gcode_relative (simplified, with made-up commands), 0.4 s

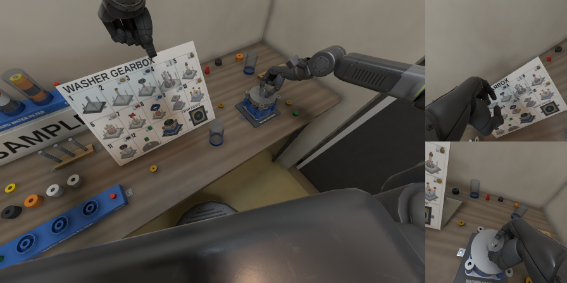R 505 -324 110, -5 34 -94, 99 14 0, 13, tips 16 29 124, 15 69 125, 6 45 63, -10 43 56, -22 42 51. L 458 57 343, 0 -1 -100, -91 -42 0, 6, tips 17 -32 106, 18 -62 108, 6 -44 75, -10 -40 66, -22 -39 59. Base. Head -12 59. Camera 71 -16 566, 48 -11 -87, -21 -98 0

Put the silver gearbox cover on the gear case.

T1 G91 G1 X-0.1 Y0.5 Z-16.2 A0.0 B0.0 C0.0 S0.3
T2 G91 G1 X0.0 Y0.0 Z0.0 A0.0 B0.0 C0.0 S5.6
